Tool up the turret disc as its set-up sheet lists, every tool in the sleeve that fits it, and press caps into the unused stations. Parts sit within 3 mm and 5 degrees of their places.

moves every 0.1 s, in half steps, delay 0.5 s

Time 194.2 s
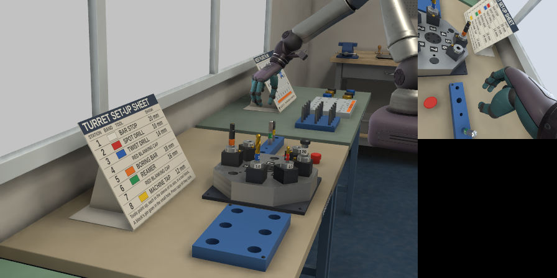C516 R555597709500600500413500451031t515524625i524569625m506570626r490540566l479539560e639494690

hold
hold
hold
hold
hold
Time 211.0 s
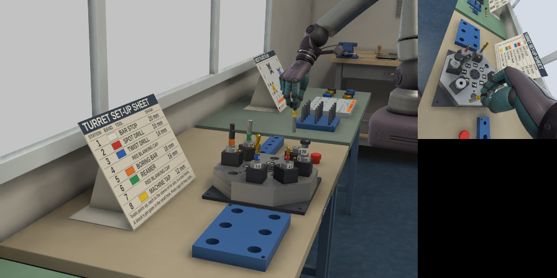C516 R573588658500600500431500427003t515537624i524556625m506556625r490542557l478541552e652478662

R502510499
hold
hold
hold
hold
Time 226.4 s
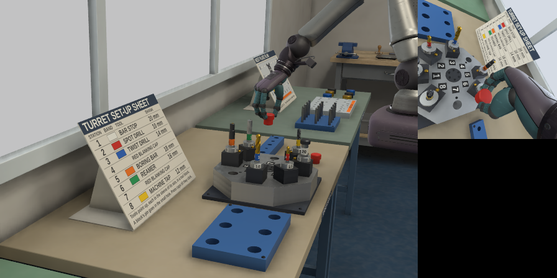C516 R550596657501600500413501450029t515524624i524567626m507568625r490542556l478542551e635482669

R434536403
R451568426
R469592453
R485606476
R496610491
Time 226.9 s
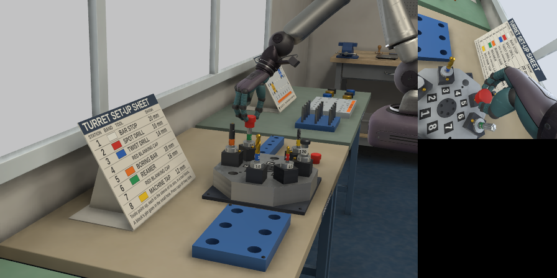C516 R534593633501600500413501450029t515524624i524567626m507568625r490542556l478542551e622483658

R502600499
R504580501
R504554501
R504530501
R502512499
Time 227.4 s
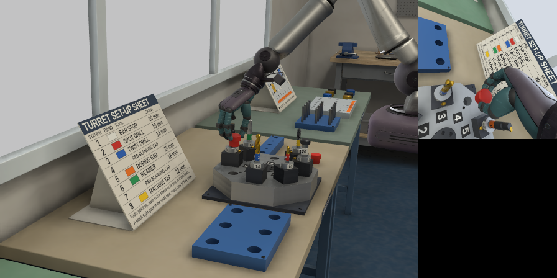C516 R523606619501600500413501450029t516524624i524567626m507568625r490543556l478542551e605491654

hold
hold
hold
hold
hold
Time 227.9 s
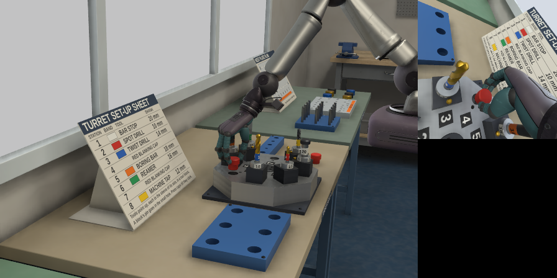C516 R523621619500600500413501450029t516524624i524567626m507568625r490543556l478542551e596501660

R503498503
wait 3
R504502501
R504504499
R504508499
R504510499
R504516501
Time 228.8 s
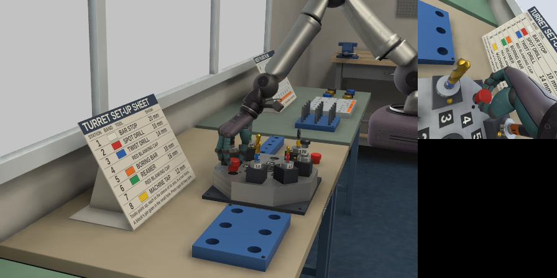C516 R523622619500600500413500450029t516524624i524567626m507568625r490543556l478542551e595501660

R502520500
R501526502
R502530500
R504530501
R502524500
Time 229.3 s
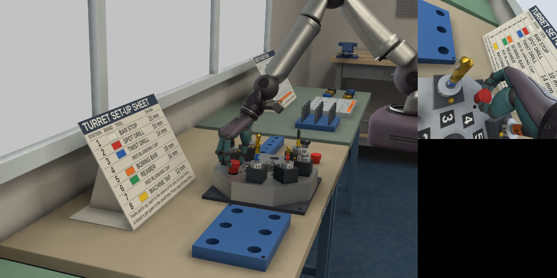C516 R523623619500600500413500450029t516524624i524567626m507568625r490543556l478542551e595502660

R504516501
hold
R504502501
R504492501
R504490501
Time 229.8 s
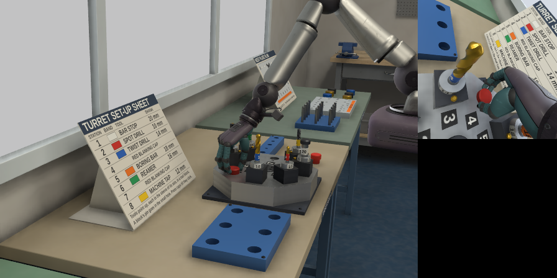C516 R523628619500600500413500450029t516524624i524566626m507568625r490543556l478542551e592506662

hold
hold
hold
R504490501t503528492i498485496m499488496
Rt501510498i499495499m500496499
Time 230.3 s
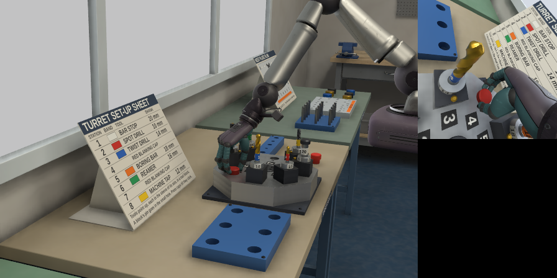C516 R523629619500600500413500450029t516524624i524566625m507568625r490543556l478542551e591507662

Rt500499500i500501500m500501500
R502488500t500497499i500503499m500503499
R502474500t500495499i500504499m500504499
R504456501t500498500m500502500r500499502l500499501
R503432503t500493500i499508500m500508500r500500503
R507410506i499507500m500506500r500499504l501498505
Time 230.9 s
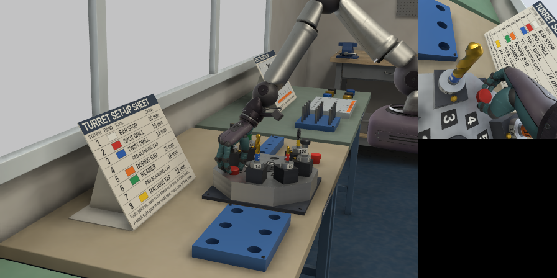C516 R523628619500600500413500450030t516523624i524568626m506569626r490543556l478542551e592506662

R516396517t500496500l501499503
R531396531r500497504l500499502e583432490
R556418555498498500500r500498504l501498503e588444520
R576446577498496500500
R590480593500494500500r500500502
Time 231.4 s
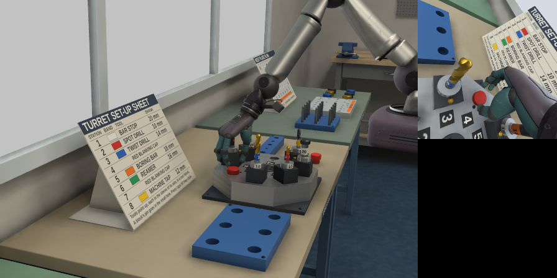C516 R523621619500600500413500450044t515517624i524575625m507576625r490543558l478541552e595502660

R597502599500492500500r500500502l500500501
R600516602500492500500
R602520602500492500500l500501501
R602522602500494500500
R602522602500494500500l500501501
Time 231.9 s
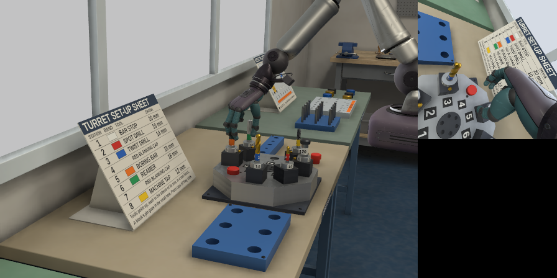C516 R532604628500600500414500449050t515514624i524579625m507579625r490540564l479538557e611489661

R602524602499494498500
R602524602500494498500
R602524602500494498500
R600522602500494500500
R600522602500492500500e591518531
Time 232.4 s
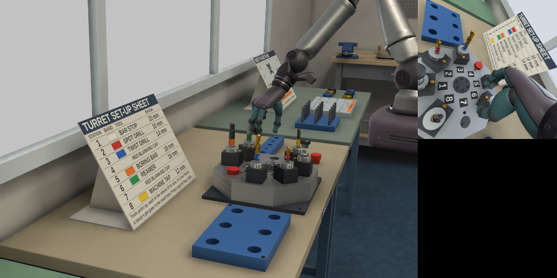C516 R552607648499600500417500445050t515514624i524579625m507579625r490540566l479539559e628489679

R600524602e585518523
R601524600500492500500
R601524600
R599528599500494498500
R594538594500494498500
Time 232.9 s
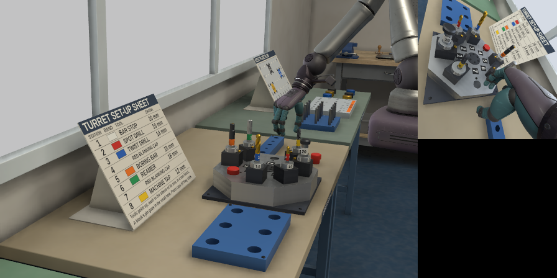C516 R572612669500600500419500442050t515514624i524579625m507579625r490540566l479539559e648493691

R578558575
R558574556
R533576531
R517566515500498500500
R505542503
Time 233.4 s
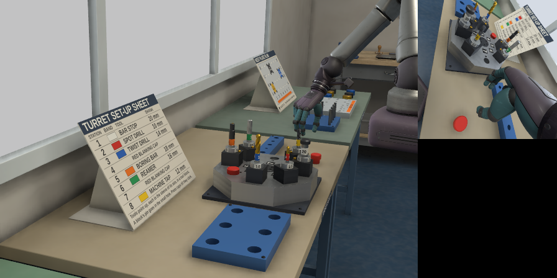C516 R591617689499600500422499438050t515514624i524579625m507579625r490540566l479539559e665498696

hold
hold
hold
hold
hold
